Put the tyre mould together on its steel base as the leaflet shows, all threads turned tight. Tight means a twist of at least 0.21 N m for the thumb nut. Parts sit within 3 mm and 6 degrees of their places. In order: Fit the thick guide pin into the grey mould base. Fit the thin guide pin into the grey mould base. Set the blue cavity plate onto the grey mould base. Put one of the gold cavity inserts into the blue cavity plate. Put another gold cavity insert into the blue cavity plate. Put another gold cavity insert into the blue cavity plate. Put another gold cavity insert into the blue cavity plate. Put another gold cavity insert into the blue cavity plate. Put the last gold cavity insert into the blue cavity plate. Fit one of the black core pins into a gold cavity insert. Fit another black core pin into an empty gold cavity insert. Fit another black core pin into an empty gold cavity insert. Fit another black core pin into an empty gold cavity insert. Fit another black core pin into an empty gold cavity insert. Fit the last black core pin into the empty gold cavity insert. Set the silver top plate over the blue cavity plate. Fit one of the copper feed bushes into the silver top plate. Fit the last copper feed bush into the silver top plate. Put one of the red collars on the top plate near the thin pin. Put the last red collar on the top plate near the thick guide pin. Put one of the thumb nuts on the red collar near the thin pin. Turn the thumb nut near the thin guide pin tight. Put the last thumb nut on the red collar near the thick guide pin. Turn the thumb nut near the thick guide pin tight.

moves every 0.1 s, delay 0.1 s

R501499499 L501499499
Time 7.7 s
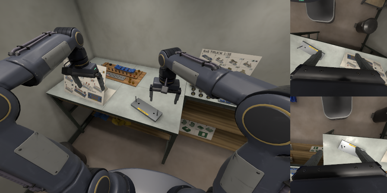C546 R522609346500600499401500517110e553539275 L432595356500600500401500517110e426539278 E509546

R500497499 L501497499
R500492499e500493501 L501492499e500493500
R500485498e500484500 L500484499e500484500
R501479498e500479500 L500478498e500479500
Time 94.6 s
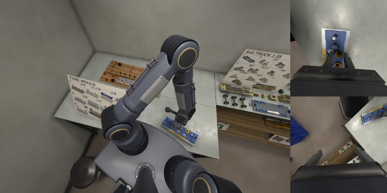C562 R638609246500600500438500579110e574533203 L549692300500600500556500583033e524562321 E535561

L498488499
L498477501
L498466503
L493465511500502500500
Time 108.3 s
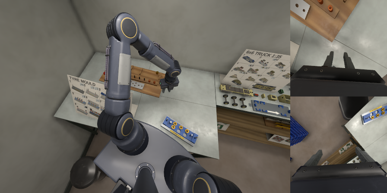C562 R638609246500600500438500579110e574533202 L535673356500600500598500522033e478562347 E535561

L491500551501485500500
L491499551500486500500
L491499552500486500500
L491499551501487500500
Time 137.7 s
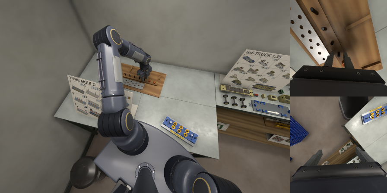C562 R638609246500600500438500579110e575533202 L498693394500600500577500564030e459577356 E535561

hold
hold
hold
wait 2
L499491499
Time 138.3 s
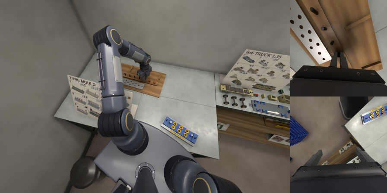C562 R638609246500600500438500579110e575533202 L497693394500600500577500564008e460577356 E535561

L500482499
L501468497e492482490
L504458492
L508457483
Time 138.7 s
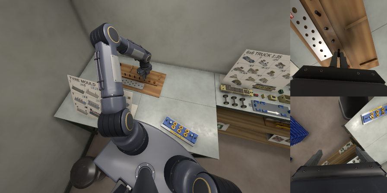C562 R638609246500600500438500579110e574533202 L498685393500600500577500564008e458572353 E535561

L515463472
L521475462
L525487456
L526495452
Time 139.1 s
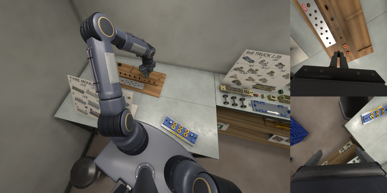C562 R638609246500600500438500579110e575533202 L504670383500600500577500564008e458560345 E535561

L526499451
L526500451
L526500451
L526499452
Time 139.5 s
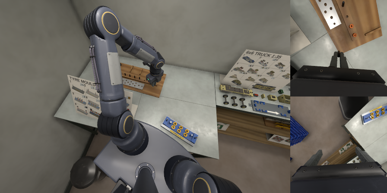C562 R638609246500600500438500579110e575533202 L515669362500600500577500564008e465554341 E535561

L526499451
L526499451
L526500451
L526500451
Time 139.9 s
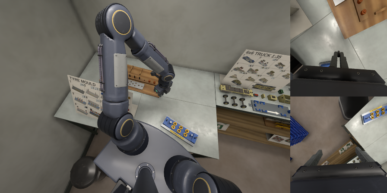C562 R638609246500600500438500579110e574533203 L527669341500600500577500564008e477551338 E535561

L526499451
L526499451e533501489
L526501451
L525507453
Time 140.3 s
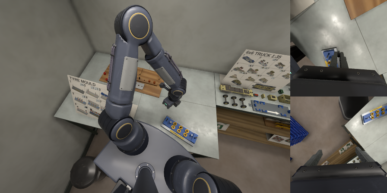C562 R638609246500600500438500579110e574533203 L538669319500600500577500564008e491550333 E535561

L523515458
L516526468
L510533480
L504529491
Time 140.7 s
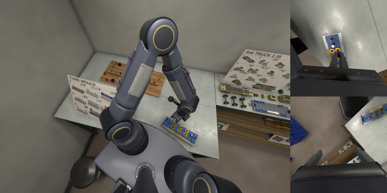C562 R638609246500600500438500579110e574533203 L548676302499600500577501564008e509554326 E535561

L500520497
L499509500
L499503500
hold
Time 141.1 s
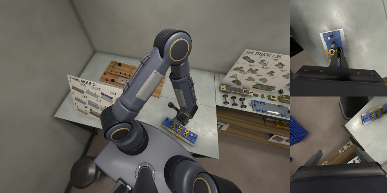C562 R638609246500600500438500579110e574533203 L549685299500600499577501564008e518559324 E535561

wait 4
L498499500
hold
hold
L499500500
hold
hold
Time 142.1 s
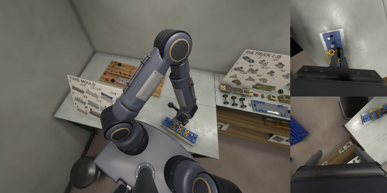C562 R638609246500600500438500579110e574533203 L549685299500600500577501564008e518559324 E535561

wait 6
L499500500
L499503500
L499504501501500499500
L499503500
L498502499
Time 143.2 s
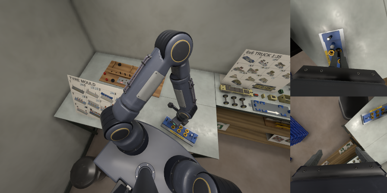C562 R638609246500600500438500579110e574533203 L549687300500600500577500564008e519559323 E535561

hold
L499502500
L499503500
L499503500
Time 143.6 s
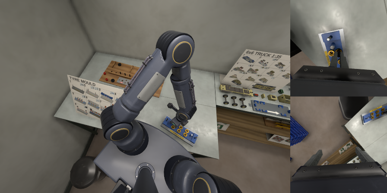C562 R638609246500600500438500579110e574533203 L549688300500600500577499564008e520560323 E535561

L499503500
L499504500
L499504500
L499503500
